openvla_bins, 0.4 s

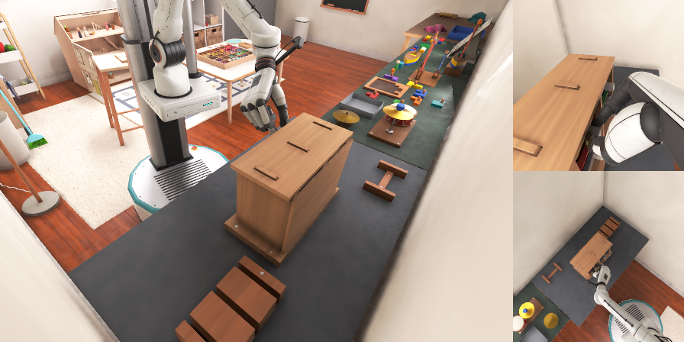R 73 -107 779, 44 86 25, -62 49 -61, 3, tips 22 48 176, 23 80 178, 9 64 89, -15 60 80, -31 60 72. Base. Camera 632, 6 -75 -66

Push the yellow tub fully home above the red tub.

128 127 127 128 128 128 5 127 120 130 127 136 131 128 128 128 128 128 128 128 128 128 128 128 128
